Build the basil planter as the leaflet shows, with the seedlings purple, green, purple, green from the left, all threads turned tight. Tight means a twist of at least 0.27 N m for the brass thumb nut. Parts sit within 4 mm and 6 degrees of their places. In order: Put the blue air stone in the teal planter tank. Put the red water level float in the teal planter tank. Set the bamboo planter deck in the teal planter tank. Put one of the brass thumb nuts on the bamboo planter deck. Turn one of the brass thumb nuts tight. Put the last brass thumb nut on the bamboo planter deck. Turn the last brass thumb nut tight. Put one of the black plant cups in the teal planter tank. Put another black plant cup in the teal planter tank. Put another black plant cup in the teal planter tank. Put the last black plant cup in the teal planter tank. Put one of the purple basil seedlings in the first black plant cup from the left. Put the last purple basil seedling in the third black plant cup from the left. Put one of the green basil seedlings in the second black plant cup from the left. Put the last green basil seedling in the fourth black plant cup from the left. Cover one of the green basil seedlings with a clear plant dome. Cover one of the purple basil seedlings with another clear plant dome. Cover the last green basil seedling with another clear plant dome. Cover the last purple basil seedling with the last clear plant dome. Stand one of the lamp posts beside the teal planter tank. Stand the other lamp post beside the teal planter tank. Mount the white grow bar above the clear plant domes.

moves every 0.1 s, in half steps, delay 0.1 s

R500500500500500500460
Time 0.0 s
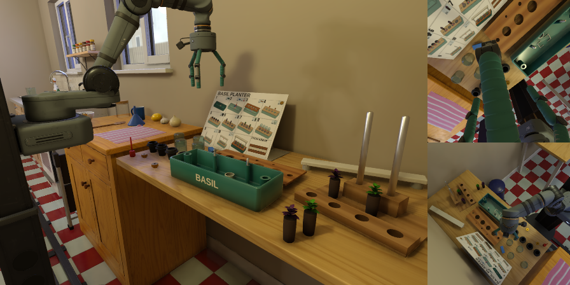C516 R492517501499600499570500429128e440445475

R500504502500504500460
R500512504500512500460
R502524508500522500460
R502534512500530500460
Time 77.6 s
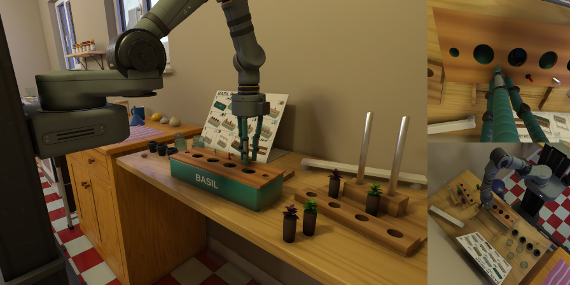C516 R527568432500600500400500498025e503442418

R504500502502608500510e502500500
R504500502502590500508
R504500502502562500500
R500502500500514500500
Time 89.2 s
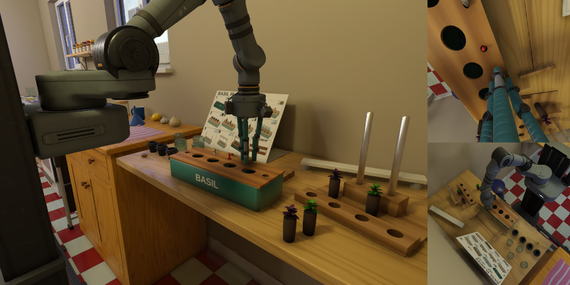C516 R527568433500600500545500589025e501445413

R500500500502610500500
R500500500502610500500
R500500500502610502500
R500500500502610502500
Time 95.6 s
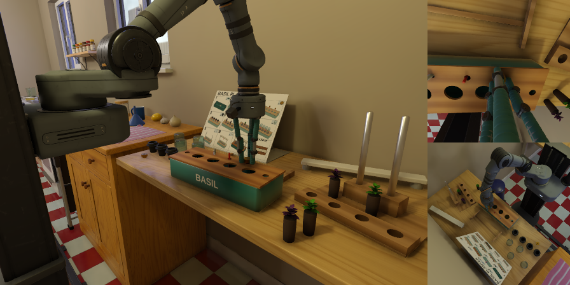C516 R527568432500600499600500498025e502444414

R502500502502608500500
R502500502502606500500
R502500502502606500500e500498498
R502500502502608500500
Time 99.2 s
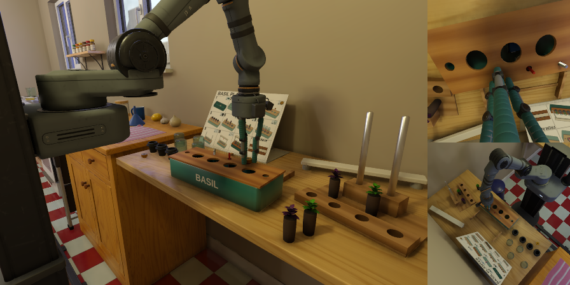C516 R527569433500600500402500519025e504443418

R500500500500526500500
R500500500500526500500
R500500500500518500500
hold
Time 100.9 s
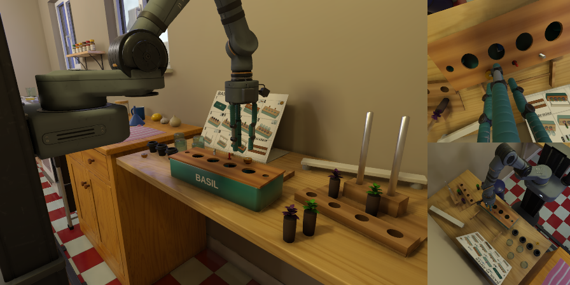C516 R521557437501600500405500530042e496435417

R409512563500472502500
R407514563500472502500
R407512563500472500500
R409510563500472500500e451504553
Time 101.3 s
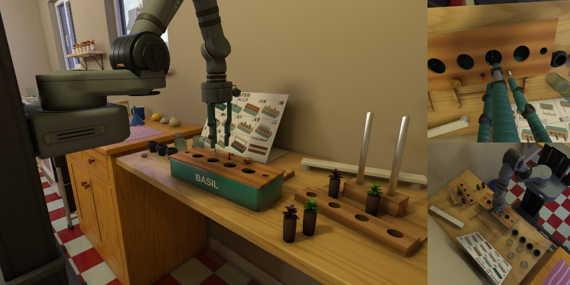C516 R502560451500600500400500509042e486433428

R409510563500472502500
R409512561500472502500
R409512561500472502500
R407512563500472502500
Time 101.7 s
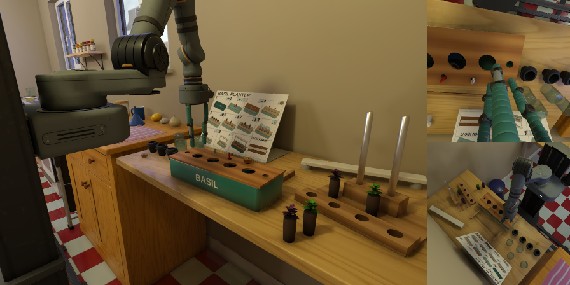C516 R480562466500600499401500485042e472434444

R407510563502474502500
R409510561502474502500
R409510563502472502500
R409512563500472500500
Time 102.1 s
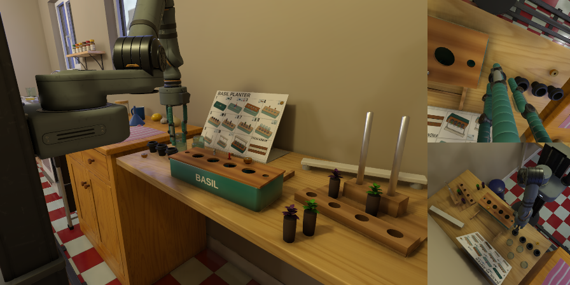C516 R463564478500600500405500468042e462436453

R409512563500472500500
R409510563500472502500
R409510561502472502500
R411512561502472500500
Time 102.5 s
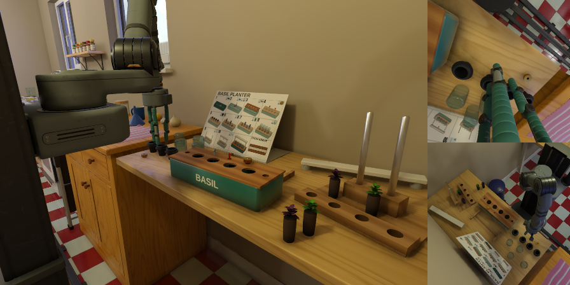C516 R443567492500600499414500449042e448440464

R409514561502472500500
R415520559502474502500
R435536545502480502500
R458550531500488500500
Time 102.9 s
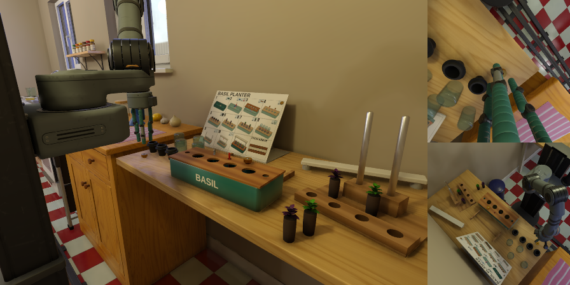C516 R424571505500600500426500433042e434446474

R478546516502494500500
R492532506
R500516500502500502500
hold
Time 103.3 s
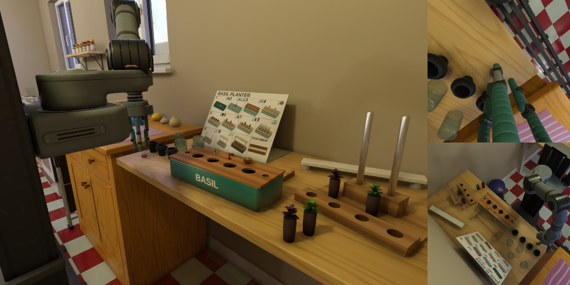C516 R420580508501600500429500430042e428454480

hold
hold
R506506506
R514514512
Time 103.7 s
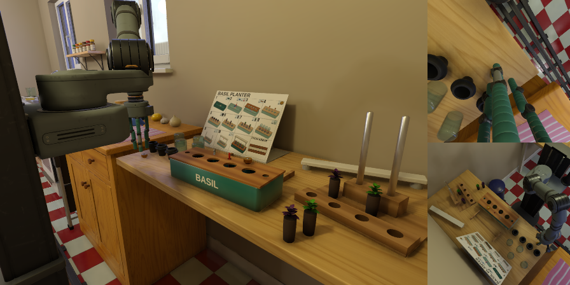C516 R420580508500600500429500430042e428454480

R512528512
R506538506
R500534500
R498522500
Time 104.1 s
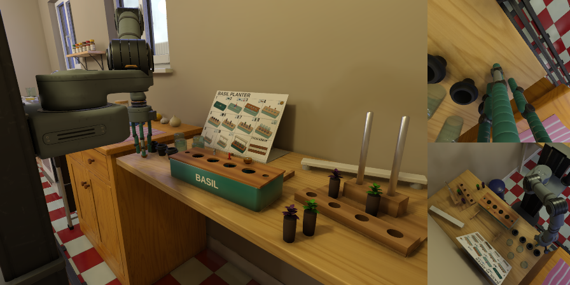C516 R422587510500600500429500430042e429460484

R500510500
hold
hold
R500498500500498500477
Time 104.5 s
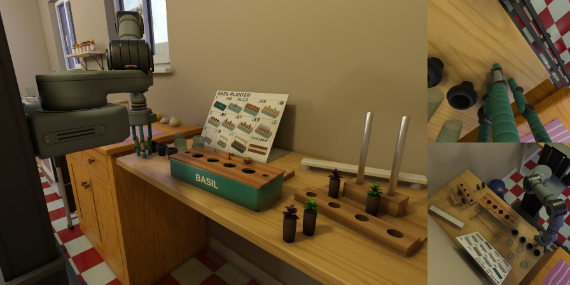C516 R422588510500600500429500430042e429461485

hold
hold
hold
hold
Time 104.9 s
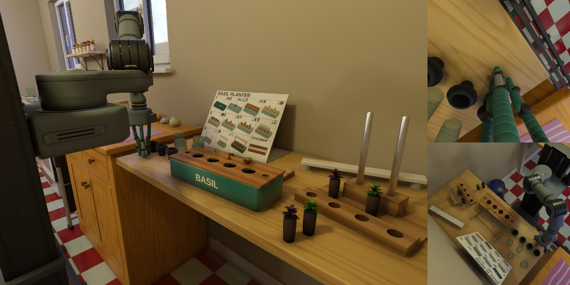C516 R422588510500600500430500429027e429461485

hold
hold
R500500500500500500492
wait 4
R500480500
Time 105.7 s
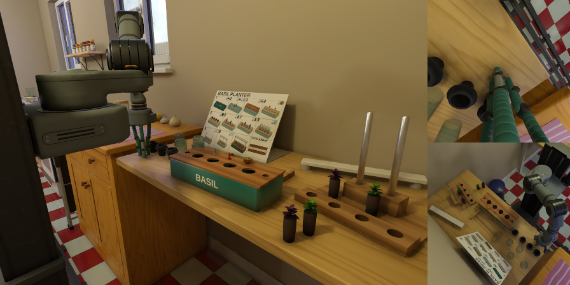C516 R422588510500600500429500429026e429461485

R506456496
R526440484
R548438467
R569450453e557456451
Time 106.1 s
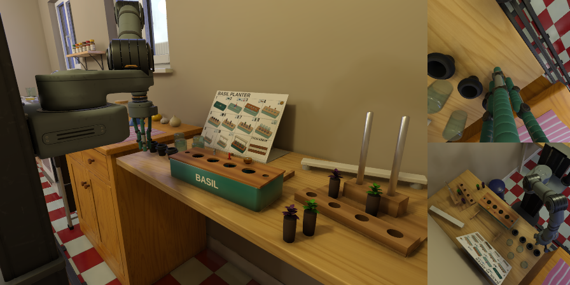C516 R427577507500600501430500429025e434451478

R583466443498498500500
R589476441
R589478441
R589478443500498498500
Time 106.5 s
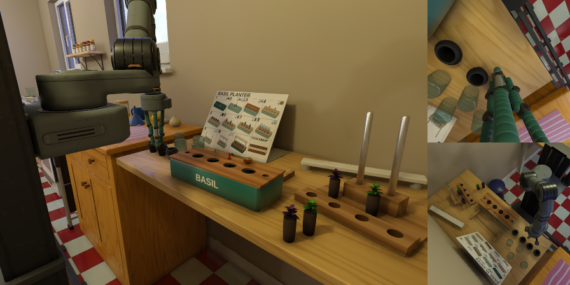C516 R446570494499600500430500428025e448443467

R589476443
R587476441498498500500
R587476441498498500500
R589476441
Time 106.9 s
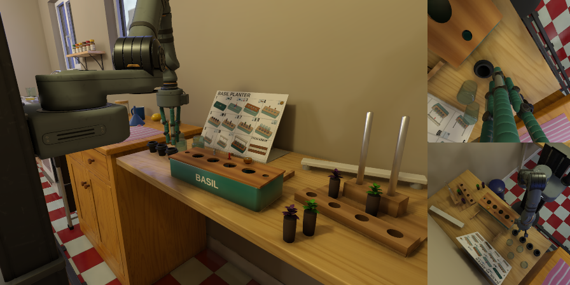C516 R462566483499600501431500427025e459439458

R589476443498498498500
R589476441
R589476441
R587478443500498498500
